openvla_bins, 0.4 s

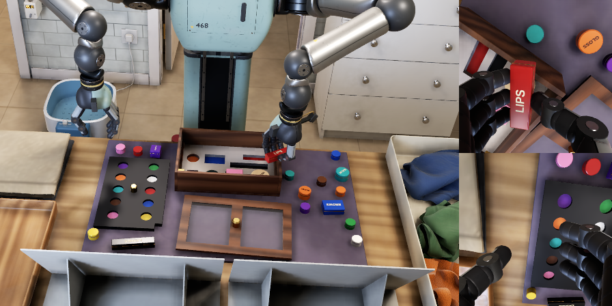R -362 -65 1795, -5 76 65, 98 -8 17, 50, tips 0 -35 145, 23 33 146, 0 33 146, -23 33 146. L 142 9 1823, -11 68 73, 47 68 -56, 17, tips 0 3 142, 23 -31 147, 0 -31 147, -23 -31 147. Base. Camera 1314, 6 -76 -65

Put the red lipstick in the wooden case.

128 128 128 128 128 128 101 128 128 128 128 128 128 128 128 128 128 128 128 95 103 173 123 183 175 3 128 128 128 128 128 128 128 128 128 128 128 128 128 128 128
